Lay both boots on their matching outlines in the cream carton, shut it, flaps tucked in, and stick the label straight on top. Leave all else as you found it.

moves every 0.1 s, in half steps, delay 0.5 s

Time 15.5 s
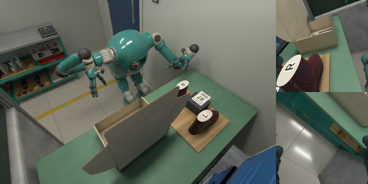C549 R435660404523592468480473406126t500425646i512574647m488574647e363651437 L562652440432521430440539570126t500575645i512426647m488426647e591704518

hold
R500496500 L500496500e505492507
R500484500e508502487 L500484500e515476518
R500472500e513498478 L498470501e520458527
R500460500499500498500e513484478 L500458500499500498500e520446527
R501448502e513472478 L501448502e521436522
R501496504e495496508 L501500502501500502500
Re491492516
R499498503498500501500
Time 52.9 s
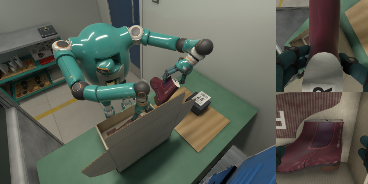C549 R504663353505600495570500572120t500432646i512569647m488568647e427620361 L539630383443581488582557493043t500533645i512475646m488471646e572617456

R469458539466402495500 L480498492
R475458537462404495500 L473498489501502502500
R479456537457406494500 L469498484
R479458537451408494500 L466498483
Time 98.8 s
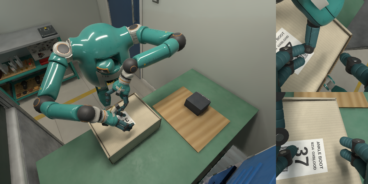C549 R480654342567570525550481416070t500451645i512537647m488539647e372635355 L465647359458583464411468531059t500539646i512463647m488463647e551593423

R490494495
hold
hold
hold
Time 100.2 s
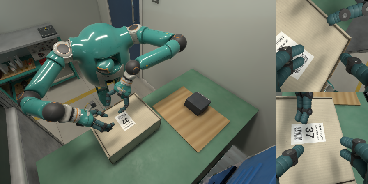C549 R462641335567570525551481416060t500461645i512538647m488538647e362629356 L466648358455581461412466532059t500539646i512463647m488462647e553596424

R507514514494500502500 L556482537500516500500
R511518519494500502500 L578476551500522500500
R518528525494500502500e499504503 L589476557500526500500
R526538531494498502500 L587478558500526500500
R535548538 L581478554500524500500
R544558544 L575480549502524499500
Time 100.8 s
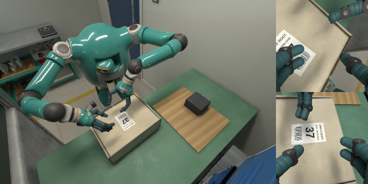C549 R462642336567570524551480416060t500461645i512538647m488538647e362630356 L470647361453581464413466536059t500539646i512463647m488462647e558596430

R547558541 L569480543502522499500
R540556534 L561482540500518500500e513488553
R528548524 L548488532500514500500e508488540
R516538514 L534490524499510498500e505496526
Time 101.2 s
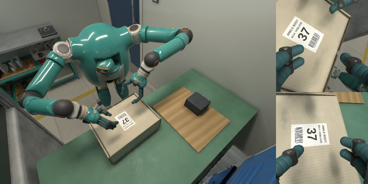C549 R466648341566572521551478417060t500461645i512538647m488538647e362631356 L487642372448580471420466550059t500539646i512463647m488462647e567596445

R506534506 L523496515502508499500e504500516
R501524502 L517494511500506500500e502498512
R500518500 L513496508500504500500
R500518500 L508502504
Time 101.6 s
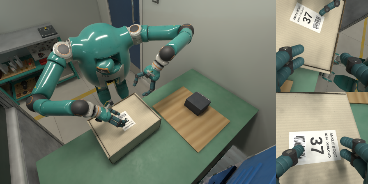C549 R476661350566572522552478417060t500461645i512538647m488538647e368639358 L503637383443580480430466562060t500539646i512463647m488462647e572595461

R501518497 L504500501
Rt500498501
L501500497
hold
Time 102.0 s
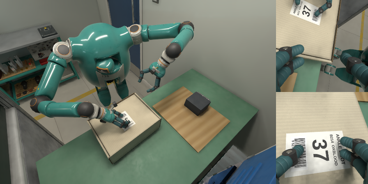C549 R478666351566572522552478417059t500461645i512538647m488538647e369642359 L508636386443580483433466566060t500539646i512463647m488462647e573595464

Rt500497501
hold
L501498497
Rt500497502
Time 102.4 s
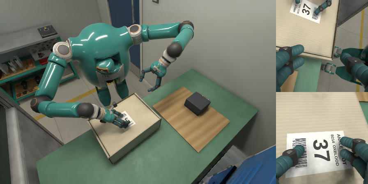C549 R478667351566572523552479417058t500462645i512538647m488538647e369642358 L509636387443580484433466566060t500539646i512463647m488462647e573595464

Rt500496502 L501498497
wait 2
Rt500496501
R501512497
R501500497
R507490489t500496501
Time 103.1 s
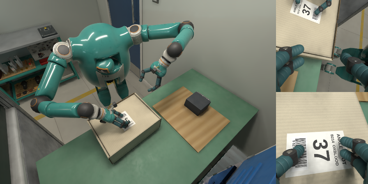C549 R478666351566572523552479417059t500462646i512538647m488538647e369642358 L509636386443580484433466566060t500539646i512463647m488462647e573595464

R516478479
R520480474t500500499
R523494470t500502499
R518510474498500501500t500503499
R512518485
R504522494
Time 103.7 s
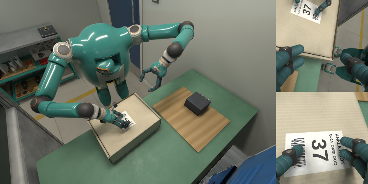C549 R479665350565572522552478417062t500458647i512538647m488538647e371641357 L509636386443580484433466566060t500539646i512463647m488462647e573595464

R501522497
R500518500
R500520500
R503520497
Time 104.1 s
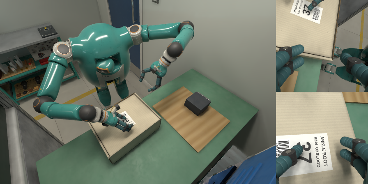C549 R483664344566572521552477418061t500460646i512538647m488538647e376640356 L509635386443580484433466566060t500539646i512463647m488462647e573594464

R507520491
R514520486
R519520482t500501501
R524520479
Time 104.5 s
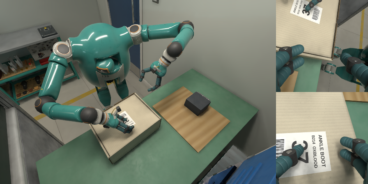C549 R483666344566572522552478417059t500462645i512538647m488538647e376641357 L508635387443580484433466566060t500539646i512463647m488462647e573594464

R527522475t500505501
R527522473t500507501
R525522474t500509501
R525520474t500512501
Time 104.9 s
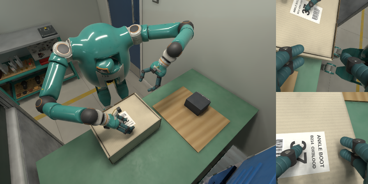C549 R485666342565572523552479417064t500457645i512538647m488538647e379641356 L508635387443580484433466566060t500539646i512463647m488462647e573595464

R522514477t500514500
R517502481t500515500
R509486488t500515500
R497468492
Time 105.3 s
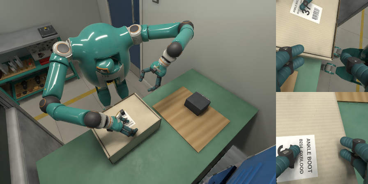C549 R489665339565572524553480417069t500452645i512538647m488538647e386639355 L508635387443580484433466566060t500539646i512463647m488462647e573595464

R479452495t500498500
R457448492t500493500
R435446490e445470494
R421442486t500495500
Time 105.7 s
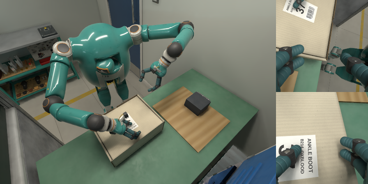C549 R493665335565573523552480417058t500463646i512538647m488538647e389638355 L509636386443580484433466566060t500539646i512463647m488462647e573595464

R414440486502500499500
R414444486
R416444486
R430452489
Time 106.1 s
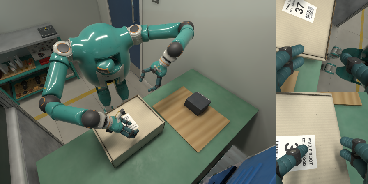C549 R486655334566572521552477418056t500464646i512538647m488538647e381633353 L509635386443580483433466566060t500539646i512463647m488462647e573594464

R452468492
R475482494
R490494497
hold
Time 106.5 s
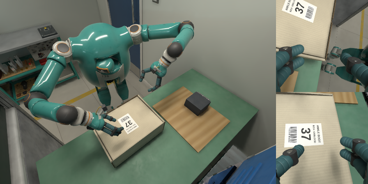C549 R470644331566572521551477417060t500461646i512538647m488538647e370628354 L509636386443580484433466566060t500539646i512463647m488462647e573594464

hold
hold
hold
hold
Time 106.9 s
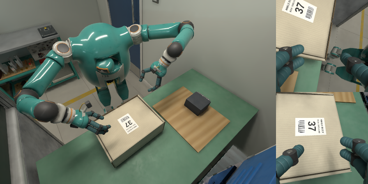C549 R459636329566572521552477418060t500461646i512538647m488538647e363624355 L509635386443580484433466566060t500539646i512463647m488462647e573594464

hold
hold
hold
hold
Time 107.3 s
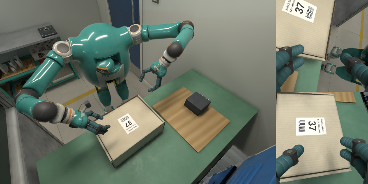C549 R458636329566572521552477418060t500461646i512538647m488538647e363624355 L509635386443580484433466566060t500539646i512463647m488462647e573594464

hold
hold
hold
hold
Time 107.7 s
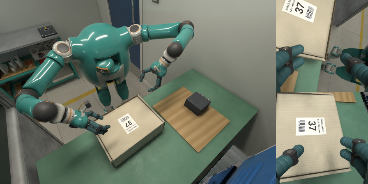C549 R458636329566572521552477418060t500461646i512538647m488538647e363624355 L509635386443580484433466566060t500539646i512463647m488462647e573594464

done
